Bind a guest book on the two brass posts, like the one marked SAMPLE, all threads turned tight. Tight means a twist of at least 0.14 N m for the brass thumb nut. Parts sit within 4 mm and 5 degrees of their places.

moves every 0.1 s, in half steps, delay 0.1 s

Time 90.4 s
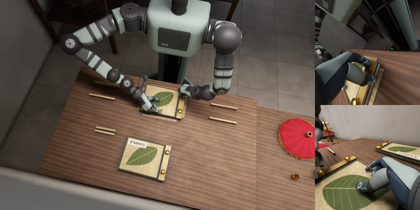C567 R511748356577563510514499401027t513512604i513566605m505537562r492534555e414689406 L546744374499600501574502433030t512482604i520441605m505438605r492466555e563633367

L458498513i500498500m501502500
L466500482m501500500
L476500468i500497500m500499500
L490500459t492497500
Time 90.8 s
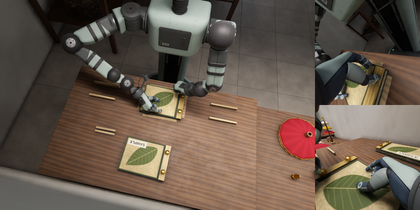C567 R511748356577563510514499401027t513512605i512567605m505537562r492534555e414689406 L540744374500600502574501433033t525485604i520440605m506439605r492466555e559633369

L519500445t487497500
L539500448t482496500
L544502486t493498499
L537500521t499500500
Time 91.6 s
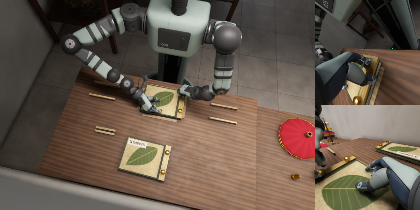C567 R511748356577562510514499401028t514511605i513565605m505537562r492534555e414689406 L546744374499600501575502433031t512483604i520441605m504437605r492466555e563632367

Rt492502499 L460498514i500499500m501502500
L466500482e499504496
L473500467t497498500i500496501e515506488
L489500457t492496500
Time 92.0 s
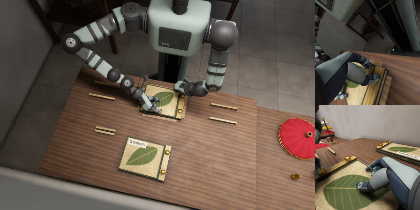C567 R511748356577563511514499401026t513513604i512566605m505537562r492534555e414689406 L540744374500600502574501433034t524486604i520440605m505439605r492466555e562633368

L519500445t489495500i500499500
L535498456t488494500
L527500497t496498500
L509500526500500500500t499500500
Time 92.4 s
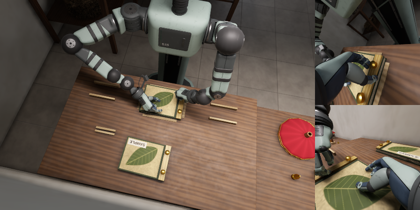C567 R511748356577562511514499401026t514512604i513566605m505537562r492534555e414689406 L543744367499600502574502433032t512482605i520434606m505439605r492466555e566634365

L502498529503500501500i500506500
L500498517503502503500
Rt492499500 Li500501500
L501500502501500502500
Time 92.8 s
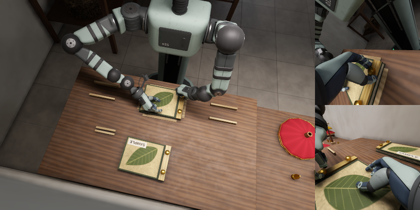C567 R511748356577562510514499401026t514513604i513566605m505537562r492534555e414689406 L543744371498600503574504433030t512482605i520440606m505439605r492466555e566633366

Li500499500
hold
Rt492499499
Lt500498500i500502500m500501500
Lt500495500i500505500m500505500
Lt500494500i500506500
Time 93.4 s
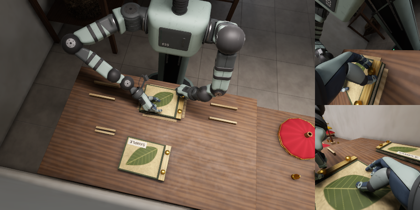C567 R511748356577563510514499401026t514512604i513566605m505537562r492534555e414689406 L543744371497600503574504433027t512481605i520441606m505441605r492466555e566633365

L500498500t500494500i500506500m500505500
Lt500495500i500506500m500505500
Lt500495500i500506500m500505500
Lt500499500i500502500m500501500
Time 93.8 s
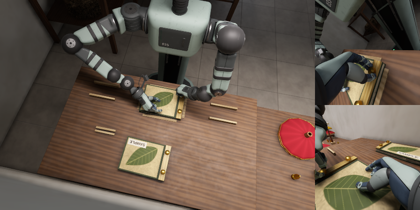C567 R511748356577563510514499401026t514512604i513566605m505537562r492534555e414689406 L543744371497600503574504433017t512476605i520447606m505446606r492466555e566633366

Ri499501500 Lt501491497i499505498m500504498
Lt502481493i498509496m499508496r500500498
L503500501500506500500t503474489i498513495m499512494
L503500501500514500500r500500497
L501498502500522500500i498513495m500512495
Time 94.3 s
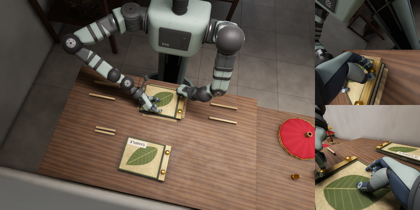C567 R511748356577562510514499401026t513512604i513566605m505537562r492534555e414689406 L543744371497600503571504429013t513473604i521447605m505447605r492466553e565634366

Rt492499500 L501498502500528500500r500500498
L501498502500532500500t501477491i497514495r500500498
L501498502500532500500
Rt492498499 L503500501500532500500t498477490r500500498
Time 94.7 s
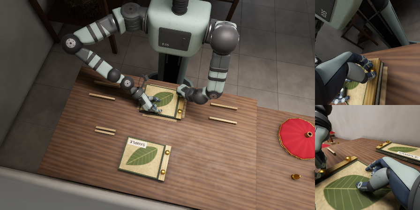C567 R511748356577562510514499401026t514513605i513566605m505537562r492534555e414689406 L543744371498600504553504415013t517473604i520447605m505448605r492466551e561635367

L503500501500532500500e485506501
L503498501500522500500t496477490r500499498
hold
hold
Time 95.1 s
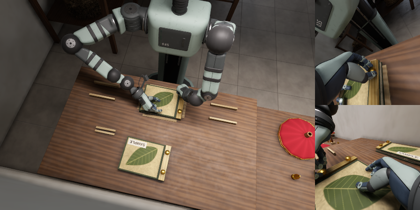C567 R511748356577562510514499401027t513512604i513566605m505537562r492534555e414689406 L543744370499600504539504408012t518473604i520448605m505448605r492465548e559635367

L503500501t494477490r500499498
Lt495481493i498511496m500509496r500499499
Lt497492498i499505499m500504499
Lt500501500i500499500m500499500r500501501
Lr500501501
Lm500499500
Lt500501500i500499500m500499500
Lt500502500i500498500m500498500
Rt491498500 Lt499506500i500494500m500494500r500500502
Lt496509500i500492499m501490499r500501504
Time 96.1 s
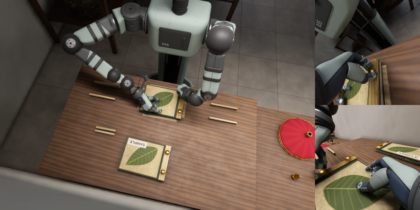C567 R511748356577562510514499401027t513512604i513566605m505537562r492534555e414689406 L543744371499600504539504408019t518476604i521444606m504444605r492465548e559635367

Lt496507500m501493500r500501505
Lt496504500i499497500m501497500r500501505
hold
Lr500500502
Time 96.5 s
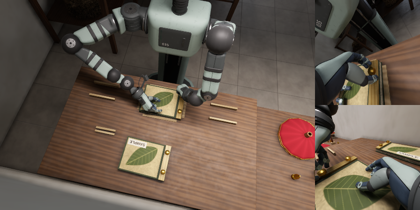C567 R511748356577562510514499401027t513512605i512566605m505537562r492534555e414689406 L543744371499600504539504408034t514483604i520437605m505437605r492467554e559635367

Rt491498499
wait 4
L503498501501486502500
Rt492498499 L503498501500474500500
Ri499501499 L502498499500468500500
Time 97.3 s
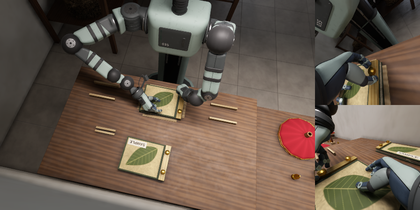C567 R511748356577562510514499401027t513512605i512566605m505537562r492534555e414689406 L543744371498600504545504411034t513484604i520438605m505437605r492466555e561634366

L501500502500468500500
L501500502500468500500
L503500501500468500500
L502500499500468500500
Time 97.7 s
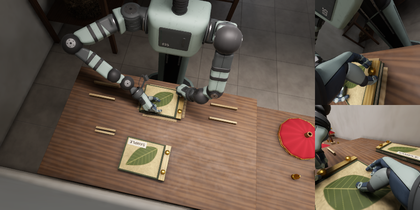C567 R511748356577562510514499401027t513512604i512567604m505537562r492534555e414689406 L543744371498600504565504425034t513484604i520438605m505437605r492466555e566633365

Ri500501501 L501498502500470500500
L501498502498482501500
hold
L501500502500500500500
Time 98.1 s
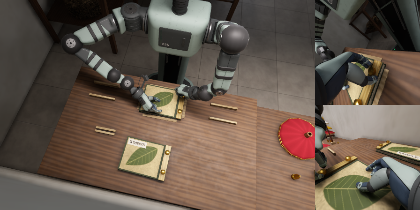C567 R511748356577563510514499401027t513512604i513567605m505537562r492534555e414689406 L543744371497600503578504437034t513484604i520438605m505437605r492466555e569633365

hold
Lt500499500i500502500m500502500
Lt500495500i500505500m500505500
Li500505500
Rt491499499 Li500505500m500505500
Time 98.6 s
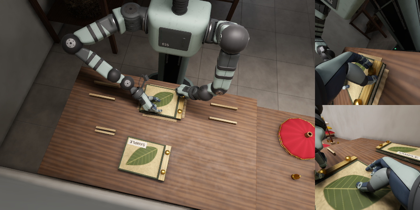C567 R511748356577563510514499401027t513512604i513567605m505537562r492534555e414689406 L543744371497600503578504437027t513480604i520442606m505441605r492466555e569633365

Lt499496500i500506500m500505500
Ri499500500 Li500506500m500505500
Lt500496500i500506500m500505500
L502500499t500496500i500501500m500501500
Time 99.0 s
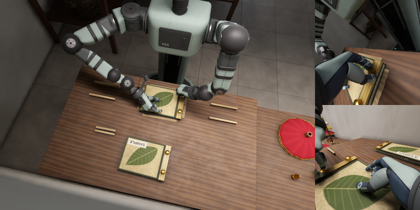C567 R511748356577562510514499401027t513512604i512567605m505537562r492534555e414689406 L543744371497600503577504437018t513477604i520447606m505446606r492466555e569633365

Lt500501500i500502499m500501499
Lt501492498i499507498m500505498r500500499
Lt502483494i498512496m499510496r500500498
Rt492499500 Lt503476491i498515495m499513495
Lt502477491r500500497
Ri500499500 Li498515495m500512495
Li497514495r500500498
Rt492499499 Lr500500498
Lr500500498
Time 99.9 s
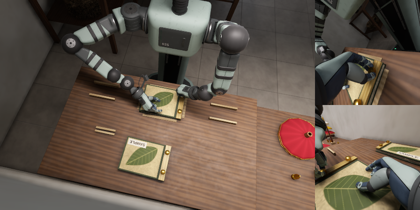C567 R511748356577562510514499401027t513512604i513567605m505537562r492534555e414689406 L543744371497600503577504437014t513474604i521448606m505447605r492466550e569633365

hold
L502500499500502500500r500499498
L502500499500510500500
L502500499500518500500
L502500499500528500500
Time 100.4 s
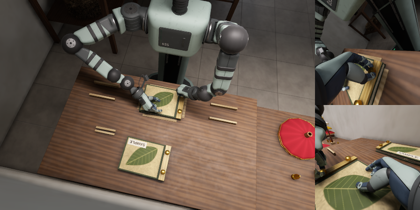C567 R511748356577562510514499401027t513512604i513567605m505537562r492534555e414689406 L543744371497600503573504432014t514474604i521448606m505447605r492465548e568633365

Rt492500500 L502500499500534500500r500499499
L502500499500536500500
L503500501500532500500
L503500501500520500500t497479491i497515494r500499499
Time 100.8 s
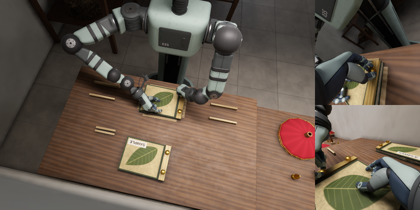C567 R511748356577562510514499401026t514513605i513567605m505537562r492534555e414689406 L543744371498600504554504416013t517474604i520448606m505448605r492465548e563634366

Ri500499500
hold
hold
L503500501500512500500t495479491
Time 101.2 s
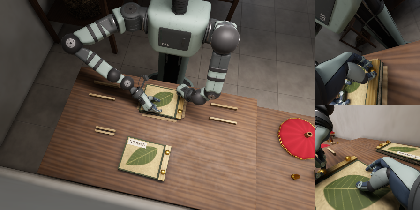C567 R511748356577562510514499401026t514513605i513567605m505537562r492534555e414689406 L543744371498600504552504414013t517474604i520448606m505448605r492464547e562634366

Rt491499499i499498500 L503500501500524500500
L503500501500528500500t494479491
L503500501500528500500e486504503
L503500501500518500500
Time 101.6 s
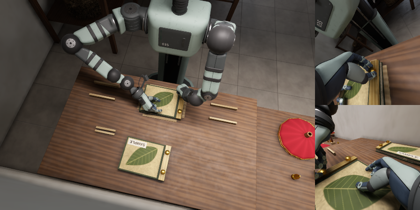C567 R511748356577562510514499401027t513512605i513566605m505537562r492534555e414689406 L543744371499600504535504406013t517474604i520448606m504448605r492464547e559635367

Lt493479491
hold
Ri500499500
Lt494475489i498516493m500512494
Lt494472487i497518492m500514493
L503500501500504500500
L501500502501516502500i497517493
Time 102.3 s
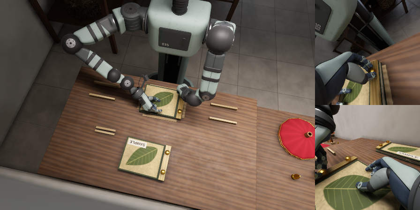C567 R511748356577563510514499401027t513512605i513566605m505537562r492534555e414689406 L543744371499600504532504405013t515474604i518449605m504448605r492464547e558635367

L500500500501526502500e490504501
Ri500500499 L500500500500532500500e494502500
L500500500500530500500e496500501
Ri499500500 L500500500500520500500
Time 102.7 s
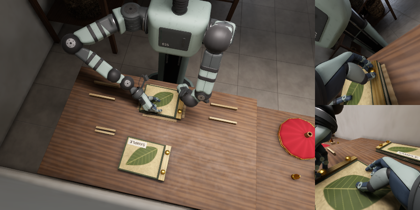C567 R511748356577562510514499401026t514512605i513566605m505537562r492534555e414689406 L543744371500600504512504401012t514474604i520449605m504448605r492464547e557635368

Rt492499499i500501500 Lt494471486
hold
Ri500501500 L501500502
Lt498479492i498513496m501511495
Lt498492498i499504499m501504499
Ri500501501 Lt500501500i500499500m500499500
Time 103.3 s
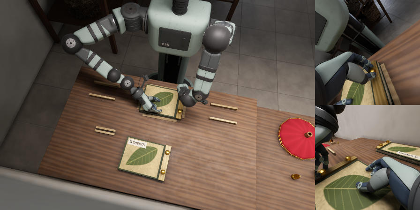C567 R511748356577563510514499401027t514512604i513566605m505537562r492534555e414689406 L543744371500600504509504400013t515474604i521449606m504448605r492464547e556635368

hold
Ri499501501 Lm499499500
Lt499500500i500500499m500499500
Rt492500500 Lt499502500i500497500m500497500
Rt492500500 Lt498507500i500492500m500492500r500501502
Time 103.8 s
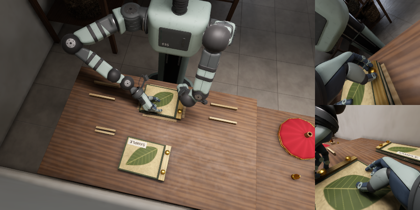C567 R511748356577562510514499401026t513512604i513566606m505537562r492534555e414689406 L543744371500600504508504400018t515477604i521447605m504446605r492464547e556635368

Lt497510500i499490500m501491500r500501504
Ri499502499 Lt498507500i499493500r500501504
Lt499503500r500501505
Lt500499500m501499500r500501504
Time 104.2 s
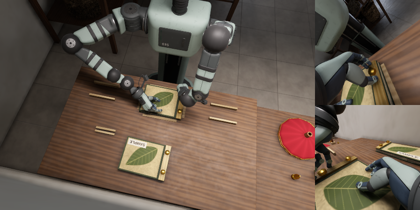C567 R511748356577562510514499401026t513513605i513567605m505537562r492534555e414689406 L543744371500600504508504400035t513485604i520438605m504437605r492465551e556635368

Lr500501504
hold
hold
Lt499500500r500500501
Rt491499499i499500500
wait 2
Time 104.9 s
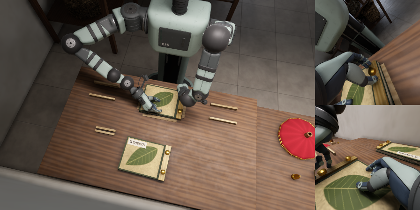C567 R511748356577562510514499401027t513512604i512566605m505537562r492534555e414689406 L543744371500600504508504400034t512484604i520438605m505437605r492466556e556635368

Rt492499499
L502496499
L503490501
Rt492499500 L503484501498498501500
Ri500500501 L499478498500494500500
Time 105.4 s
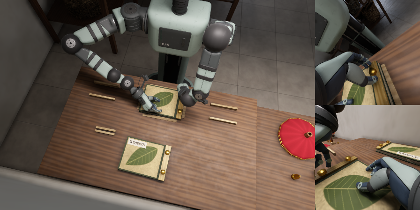C567 R511748356577562510514499401027t513512604i512566605m505537562r492534555e414689406 L543742371500600504509504400034t512484604i520438605m505437605r492466556e557634369

L500476494500488500500
L501482491500478500500
L500490489500470500500
L499496485500466500500
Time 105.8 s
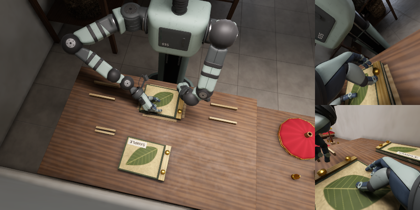C567 R511748356577562510514499401027t513512605i513566606m505537562r492534555e414689406 L543738369499600504524504403034t512484604i520438605m505437605r492466556e563631369

Rt492499499i500501499 L498500484500464500500
L497500484500464500500
L497500486500466500500
L499500485500464500500
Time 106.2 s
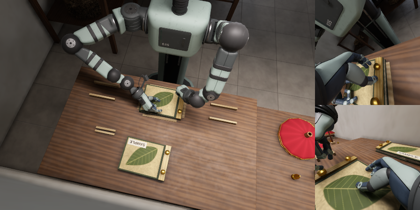C567 R511748356577562510514499401027t513512604i513567605m505537562r492534555e414689406 L542738365499600504549504413034t512484604i520438605m505437605r492466556e570632366

L499500485498464501500
L497500486497464499500
Ri499500500 L497500486499466498500
L499500485500466500500
